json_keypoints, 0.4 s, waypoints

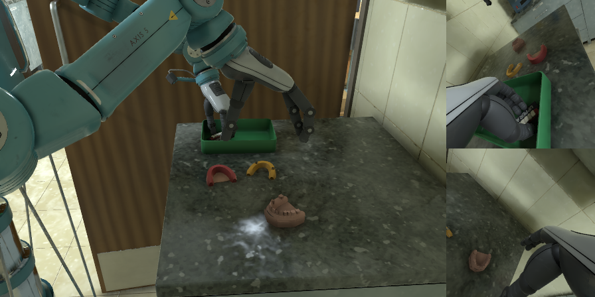R 559 -96 209, 0 0 -100, 100 0 0, 96, tips 15 -12 123, 21 106 124, 4 106 125. L 502 280 19, 0 0 -100, -61 79 0, 28, tips 15 -25 125, 21 -69 125, 5 -69 125. Camera 473 -595 461, 4 87 -49, 100 -5 -1
{"right": {"points": [559.0, -96.4, 328.8, 500.9, -96.5, 208.8, 616.9, -96.3, 208.8], "thumb": [15.0, -12.0, 123.1], "index": [21.2, 105.6, 124.3], "middle": [4.0, 106.3, 125.3]}, "left": {"points": [502.4, 280.0, 139.4, 487.5, 299.5, 19.4, 517.0, 261.1, 19.3], "thumb": [15.4, -25.1, 124.5], "index": [21.0, -68.5, 125.4], "middle": [4.9, -68.6, 124.9]}}

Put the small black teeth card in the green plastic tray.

{"left": {"points": [502.4, 279.9, 138.4, 487.2, 300.0, 18.4, 517.6, 260.5, 18.3], "thumb": [15.3, -23.8, 124.5], "index": [20.8, -69.7, 125.4], "middle": [4.8, -69.8, 124.9]}}
